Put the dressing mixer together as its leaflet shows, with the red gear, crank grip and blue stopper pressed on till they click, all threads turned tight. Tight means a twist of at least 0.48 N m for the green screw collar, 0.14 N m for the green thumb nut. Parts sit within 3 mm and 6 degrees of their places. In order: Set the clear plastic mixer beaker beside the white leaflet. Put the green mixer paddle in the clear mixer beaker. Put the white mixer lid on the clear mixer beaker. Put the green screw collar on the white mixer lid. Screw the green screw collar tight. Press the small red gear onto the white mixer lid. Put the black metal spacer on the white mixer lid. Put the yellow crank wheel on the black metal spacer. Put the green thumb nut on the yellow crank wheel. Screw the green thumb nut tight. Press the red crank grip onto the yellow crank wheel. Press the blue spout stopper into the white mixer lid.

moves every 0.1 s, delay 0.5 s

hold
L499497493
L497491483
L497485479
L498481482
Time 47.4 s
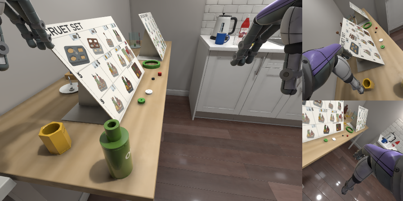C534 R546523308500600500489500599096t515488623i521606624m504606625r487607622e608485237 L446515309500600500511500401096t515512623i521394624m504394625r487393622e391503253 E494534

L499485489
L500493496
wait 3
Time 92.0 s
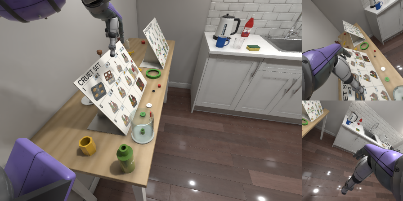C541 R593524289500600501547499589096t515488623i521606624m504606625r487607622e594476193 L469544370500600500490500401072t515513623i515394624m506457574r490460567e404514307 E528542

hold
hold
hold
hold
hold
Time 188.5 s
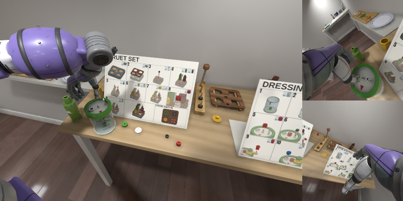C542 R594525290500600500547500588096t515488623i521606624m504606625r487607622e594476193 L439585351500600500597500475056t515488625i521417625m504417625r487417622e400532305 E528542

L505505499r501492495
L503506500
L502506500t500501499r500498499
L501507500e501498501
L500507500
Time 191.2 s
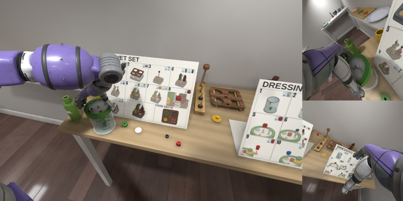C542 R594525290500600500547500588096t515488623i521606624m504606625r487607622e594476193 L444599350500600500597500475096t515518620i521387620m504388622r488388619e404535310 E528542

L500503500500522499500t500488504i500506502m500502500r500503500
L501503500500541499500t500470506i500516505m501506501
L501504499500551500500t501454505i500525506m501511502
L500504499499553500500t502449503i499528505m501514501
L500505499499553500500
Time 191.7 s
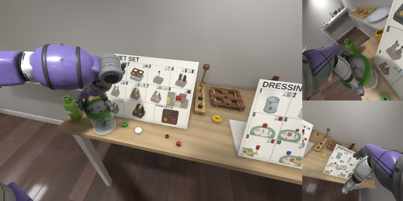C542 R594525290500600500547500588096t515488623i521606624m504606625r487607622e594476193 L443599350500600500597500475096t515516622i521392623m504394625r488396622e404535310 E528542

L500504499499554500500i499528505m501515501r500507501
L499504500500554499500r500508501
L499504500500553499500
R500500501 L500504499500553499500
L500504499499552498500
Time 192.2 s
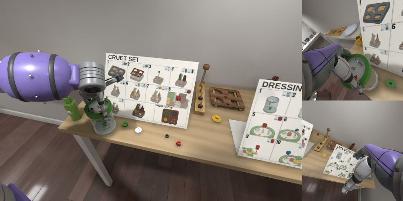C541 R594525290500600500547500588096t515488623i521606624m504606625r487607622e594476194 L444599351500600500559500420096t514512623i521393624m504395625r488399622e393535297 E528542

L501503499498548496500
L501504499497547496500
L500505500500555499500
L500505500503560501500
L500504500503561500500
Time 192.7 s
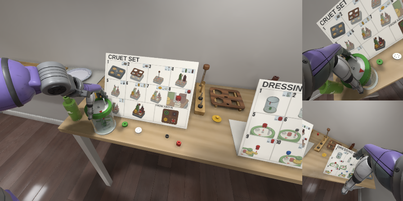C542 R594525290500600500547500588096t515488623i521606624m504606625r487607622e594476194 L444599350499600499467499406096t515512623i521393624m503395625r487400622e383532278 E528542

L501504500501557499500
L501504500499554500500
L501504499499553500500t500452502r501505501
L501504499499549500500
L501504499499529500500
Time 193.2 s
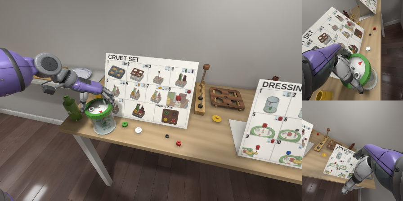C542 R594525290500600500547500588096t515488623i521606624m504606625r487607622e594476193 L443599350499600499404499471096t515512623i521393624m503395625r487400622e385533285 E528542

L500504499499511500500
hold
Lt499452502r501506501
L500503499t499466505i499519505m500510501r500504500
L500501499t500491503i500505502m500503501r500501500
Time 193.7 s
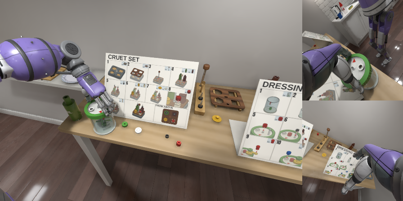C542 R594525290500600500547500588096t515488623i521606624m504606625r487607622e594476193 L443599350500600501422499563096t516512623i521393624m504395625r487401622e398536304 E528542

L500500499t500501500i500499500m500499500r500499500
L500500500i500498499m500498500r500498500
Lt500501499m500497499r500497500
Lt500501499i500497498m500497499r500497500
Lt500505496i500493495m500492495r500491498
L500499500t499506497i500491494r500488495
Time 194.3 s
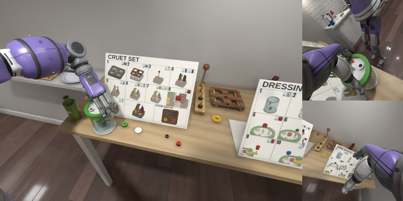C542 R594525290500600500547500588096t515488623i521606624m504606625r487607622e594476193 L444599350500600500428500570096t516514622i521393624m503396626r487401622e400536305 E528542

L500499500500495500500t501504498i500493495m501495497
L500499500500476500500t500502499i500499499r500494497
L499500500500456500500t502500500
L499500499500447500500
L499500499500444500500t500499500
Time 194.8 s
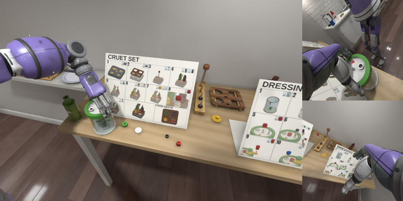C542 R594525290500600500547500588096t515488623i521606624m504606625r487607622e594476193 L444599350500600500428500570096t516518620i521389622m503389623r487394621e400536306 E528542

L500500500501446499500t498499500
L500500500501448499500e481492464
L501500500500455499500
L501499500501461499500
L500499500501463500500e494495485
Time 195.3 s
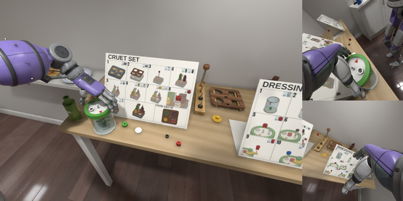C542 R594525290500600500547500588096t515488623i521606624m504606625r487607622e594476193 L444598350499600500401499514096t517521619i521386619m504386621r487385617e392534295 E528542

L501500499500465500500
L502500500500465499500
L500500500500464500500e500503501
L500500500501460500500
L500499501501456500500
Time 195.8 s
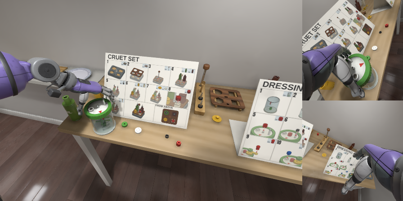C542 R594524290500600500547500588096t515488623i521606624m504606625r487607622e594476193 L443598350499600499424499435096t515520619i521386619m504386621r487385617e383530279 E528542

L500501501501452500500
L501500502501448501500
L501500501500445501500
L500500500500444501500
L500500500499445501500e534507544
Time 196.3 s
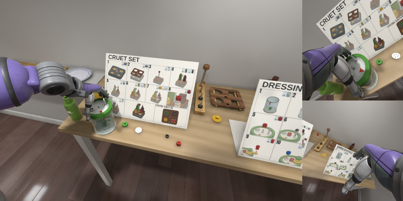C542 R594525290500600500547500588096t515488623i521606624m504606625r487607622e594476193 L444599350500600499483499402096t515520619i521386619m504386621r487385617e383531279 E528542

L500500500499444501500
L500499500499454501500
L501500499499476501500
hold
hold
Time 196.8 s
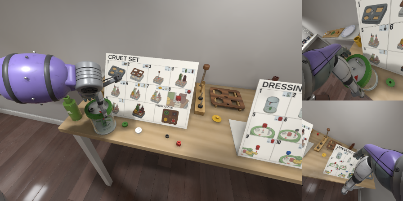C542 R594525290500600500547500588096t515488623i521606624m504606625r487607622e594476193 L444599350501600501571500430096t515520619i521386619m504386621r487385617e393535297 E528542

hold
L500501500t500495503i500504503m500505503r500505503
hold
L500501500t500495503i500505503m500505503r500505503
Lt500495502i500507503m500505502r500505502
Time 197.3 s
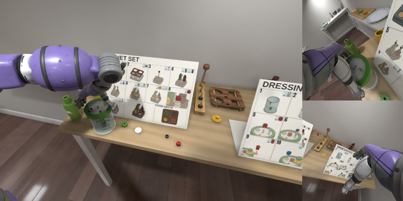C542 R594524290500600500547500588096t515488623i521606624m504606625r487607622e594476193 L444598350500600501597500475096t515520619i521386619m504386621r487385617e404537309 E528542

Lt500496502i500506503m500505502r500505502
Lt500495502i500503502m500505501r500505501
L500501500t500499500i500501500m499500500r500505500
L500503499t500485503i499508502m500503500r500503500
L500503499500510500500t501468504i499517504m500509501
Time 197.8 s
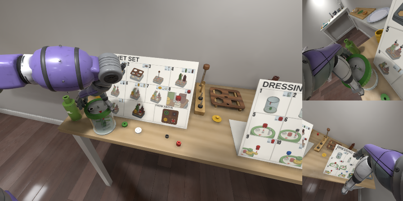C542 R594525290500600500547500588096t515488623i521606624m504606625r487607622e594476193 L444598350500600500597500474096t515515622i521391622m504391624r487391620e404537309 E528542

L500503500499530500500t501453502i499526505m500514501
L500504499499546499500i499526505
L500505499499553499500t501449501i499530505m501518500r500504500
L500505499499553499500r500506500
L500505499499553500500t501449502r500505500
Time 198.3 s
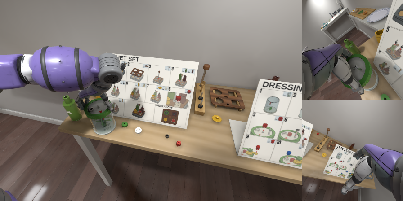C542 R594525290500600500547500588096t515488623i521606624m504606625r487607622e594476193 L444598350500600501596500473096t515512623i521393623m504394625r487398621e404537309 E528542

L500505498499554500500m501516501r500506501
L500505497499554500500
L499505497499555500500
L499505497499554499500
L500504497497549496500
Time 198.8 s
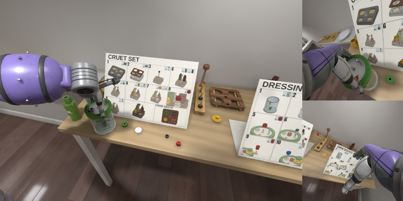C542 R594525290500600500547500588096t515488623i521606624m504606625r487607622e594476193 L444598351500600500545500410096t515513623i521395624m503397625r487401621e391535295 E528542

L500504497495543495500
L500505498496546497500
L498506499502557501500
L498506499505563502500t501448502i499526504m502515500
L498505500503561501500
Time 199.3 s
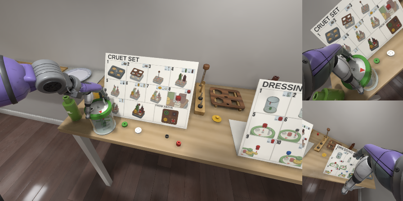C542 R594525290500600500547500588096t515488623i521606624m504606625r487607622e594476193 L444598350500600499451499413096t515513623i521396624m503397626r487402622e382529278 E528542

L498504500501555500500
L499504501500553500500
L499505501500553501500
L499504501500543501500
L500504501499522500500
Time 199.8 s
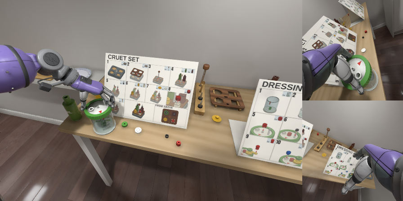C541 R594525290500600500547500588096t515488623i521606624m504606625r487607622e594476193 L444598350500600500400500490096t515513623i521396625m503398626r487402622e386532286 E528542

hold
hold
hold
L500502501t499474505i499512503m501507500r500502500
L500500501t500499500i500499500m500500501r500499500
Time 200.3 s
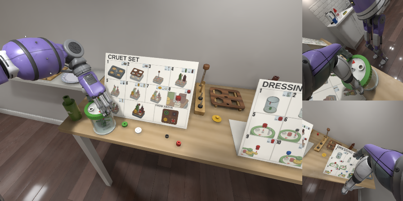C542 R594525290500600500547500588096t515488623i521606624m504606625r487607622e594476193 L443598350500600500427500568096t515513623i521396625m504398626r487403622e399537304 E528542

L500499501t500501500m500499500
Lt500501499i500498499m500498500r500498500
L500499501501500500500t500502499i500498499m500498499r500498500
L500500501501497500500t499503499i500497499m500498499r500497500
L500500500500479500500t499507496i500490495m500491496r500488497
L499501500500459500500t500504497i500488493m500492496r500486495
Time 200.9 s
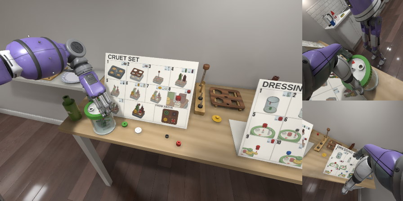C542 R594525290500600500547500588096t515488623i521606624m504606625r487607622e594476193 L444598350500600499428500569096t516514622i521396625m504397626r487402622e400538305 E528542

L499501500500448500500i500493495m500493496
L499500499500447500500t500499500i500497497
L500500499500447499500r501498499
L501500499500448499500e481487465
L501500499500454499500t500500499
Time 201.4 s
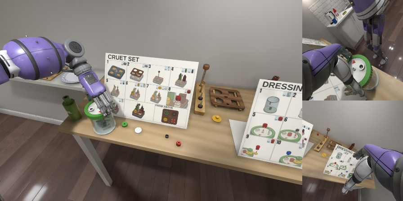C542 R594524290500600500547500588096t515488623i521606624m504606625r487607622e594476193 L444598350500600500420500560096t515519620i521392623m504392624r487397622e398537303 E528542

L500500500501459499500
L500501499501464500500i500500501
L501500499500466500500e496496490
L501500500500466499500
L501499501501465500500i500501500
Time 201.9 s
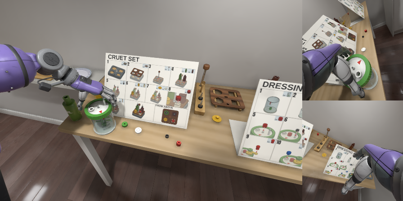C542 R594524290500600500547500588096t515488623i521606624m504606625r487607622e594476193 L443598350499600499405499470096t515520619i521386619m504386620r488385617e385531285 E528542

L500500500500461500500
L500499501501458500500
L500500501501454500500
L500500501500450500500
L501500501500447500500
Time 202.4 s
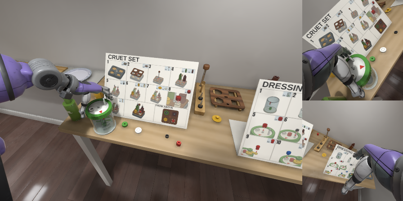C542 R594525290500600500547500588096t515488623i521606624m504606625r487607622e594476193 L444598350500600499445499416096t515520619i521386620m504385620r488385617e383527278 E528542

L501500500500447501500
L500501500499448501500e531514542
L500501500499447501500
L500499500499460502500
L500500499499481502500
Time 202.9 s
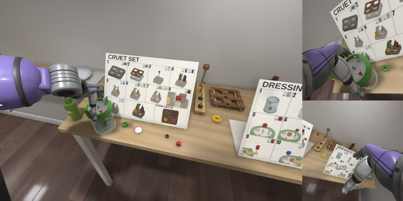C542 R594525290500600500547500588096t515488623i521606624m504606625r487607622e594476193 L444598350501600500522500402096t515520619i521386620m504385620r488385617e386531286 E528542

hold
L500501499499500500500
hold
hold
hold
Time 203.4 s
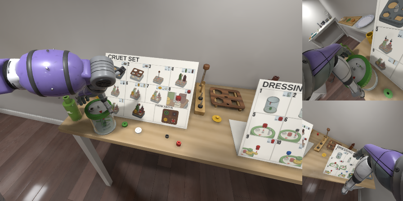C542 R594525290500600500547500588096t515488623i521606624m504606625r487607622e594476193 L444598350501600501590500457096t515520619i521386620m504385620r488385617e400538305 E528542

Lt500497502i500503502m500503502r500503502
Lt500495503i500505503m500505503r500505503
L500501500i500505503
Lt500495503i500506503m500505503r500505503
Lt500496502i500505502m500505502r500505502
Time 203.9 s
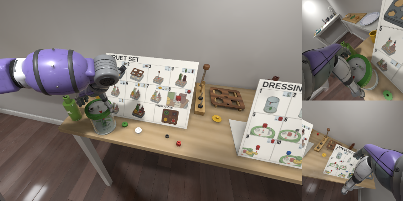C542 R594525290500600500547500588096t515488623i521606624m504606625r487607622e594476193 L444598350500600500592500460096t515520619i521386620m504385620r488385617e401538306 E528542

Lt500496502i500505502m500505502r500505502
Lt500494502i500499500m500505501r500505501
L500502499t500498501i500499500m500499500
L500504500500505500500t500482504i499510502m500504500
L500506500500523500500t500465505i499521505m500510501
